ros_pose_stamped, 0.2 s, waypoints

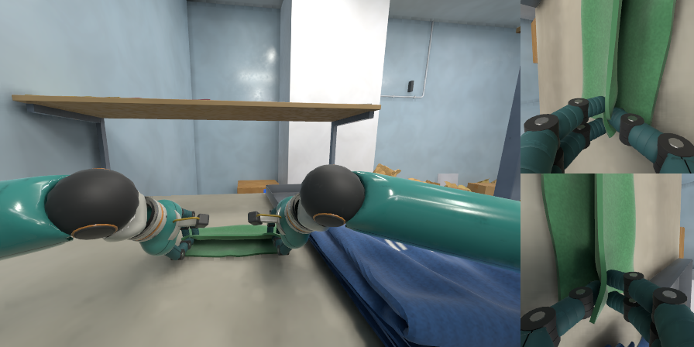R 570 -84 36, 78 13 -61, 62 0 79, 0, tips 0 -11 147, 12 5 147, -12 5 148. L 575 114 36, 79 -14 -60, -61 2 -80, 0, tips 0 9 147, 12 -7 147, -12 -6 148. Base. Head -6 9. Camera 194 -9 236, 98 -10 -15, -10 -99 0
right_pose: {position: {x: 0.5700, y: -0.0843, z: 0.0357}, orientation: {x: 0.616, y: 0.654, z: 0.349, w: 0.267}}
right_gripper: {position: 0.0000}
right_thumb: {thumb_x: 0.0000, thumb_y: -0.0106, thumb_z: 0.1472}
right_index: {index_x: 0.0115, index_y: 0.0053, index_z: 0.1473}
right_middle: {middle_x: -0.0115, middle_y: 0.0055, middle_z: 0.1482}
left_pose: {position: {x: 0.5746, y: 0.1138, z: 0.0365}, orientation: {x: -0.605, y: 0.659, z: -0.353, w: 0.273}}
left_gripper: {position: 0.0000}
left_thumb: {thumb_x: 0.0000, thumb_y: 0.0091, thumb_z: 0.1466}
left_index: {index_x: 0.0115, index_y: -0.0071, index_z: 0.1472}
left_middle: {middle_x: -0.0115, middle_y: -0.0057, middle_z: 0.1477}
base: {forward: 0.0000, left: 0.0000, turn_left: 0.000}
head: {pan: -0.101, tilt: 0.150}

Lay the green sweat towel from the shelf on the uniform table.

right_pose: {position: {x: 0.5680, y: -0.0840, z: 0.0346}, orientation: {x: 0.616, y: 0.654, z: 0.349, w: 0.267}}
right_thumb: {thumb_x: 0.0000, thumb_y: 0.0099, thumb_z: 0.1372}
right_index: {index_x: 0.0115, index_y: -0.0078, index_z: 0.1411}
right_middle: {middle_x: -0.0115, middle_y: -0.0114, middle_z: 0.1402}
left_pose: {position: {x: 0.5726, y: 0.1137, z: 0.0349}, orientation: {x: -0.606, y: 0.659, z: -0.353, w: 0.272}}
left_thumb: {thumb_x: 0.0000, thumb_y: -0.0099, thumb_z: 0.1369}
left_index: {index_x: 0.0115, index_y: 0.0071, index_z: 0.1408}
left_middle: {middle_x: -0.0115, middle_y: 0.0093, middle_z: 0.1402}
base: {forward: -0.0001, left: -0.0002, turn_left: 0.000}
